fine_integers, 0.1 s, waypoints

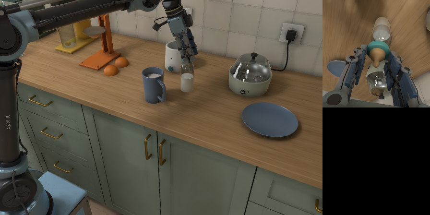R 599 642 167, 34 9 -94, -26 97 0, 44. Camera 995 -276 673, -40 69 -61, 88 48 -2
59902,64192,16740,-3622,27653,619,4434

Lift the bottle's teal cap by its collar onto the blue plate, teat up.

64937,63277,21080,-3618,27687,619,3863
